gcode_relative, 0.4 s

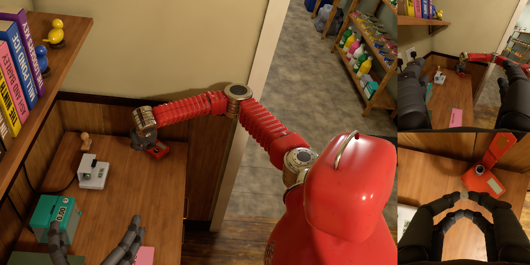R 534 -535 856, 10 -40 -91, -97 -24 0, 9, tips 18 -11 147, 18 14 146, -18 6 146, -18 -5 146. L 530 51 1243, 3 -100 -7, -98 -5 20, 126, tips 18 74 147, 18 -74 147, -18 -74 147, -18 74 147. Camera 403 359 1814, -6 -72 -70, -99 -2 11

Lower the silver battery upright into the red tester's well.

T1 G91 G1 X2.5 Y-21.0 Z6.6 A-0.4 B-0.1 C-15.9 S0.0
